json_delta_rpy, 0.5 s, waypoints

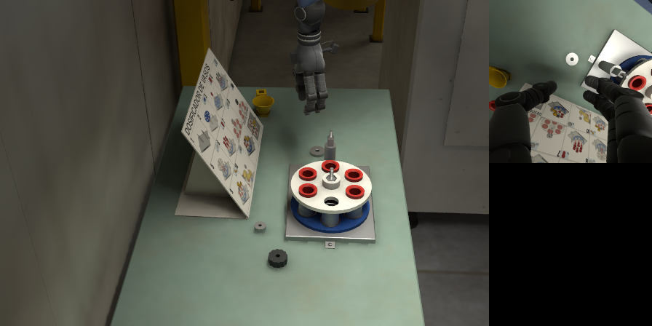R 705 -366 1000, 0 2 -100, -47 88 2, 49, tips 0 -36 176, 15 35 178, -15 35 178. Base. Camera 567 1258 2009, 15 -79 -60, -99 -17 -3

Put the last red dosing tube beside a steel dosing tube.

{"arm": {"position": {"x": 101.3, "y": -125.2, "z": -28.9}, "rotation": {"roll": -0.4, "pitch": -0.4, "yaw": 29.0}, "thumb": {"thumb_x": 0.0, "thumb_y": 0.4, "thumb_z": -0.1}, "index": {"index_x": 0.0, "index_y": -0.4, "index_z": -0.1}, "middle": {"middle_x": 0.0, "middle_y": -0.1, "middle_z": 0.0}}}
